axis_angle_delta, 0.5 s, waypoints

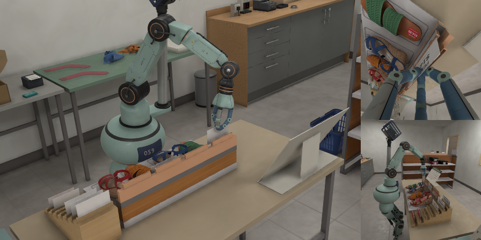R 444 118 231, 1 -30 -95, 100 1 1, 0, tips 0 -8 146, 5 4 146, -6 4 146. Base. Camera 1659 -1024 1049, -72 55 -42, 63 77 -6

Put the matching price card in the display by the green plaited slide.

position: -0.1 -0.1 -3.5; rotation: 0.06 -1.00 0.00 13.4; gripper: 1.0; thumb: 0.0 1.7 -0.9; index: -1.9 -1.2 -1.4; middle: 1.7 -1.1 -1.3
base: 0.0 0.0 0.0
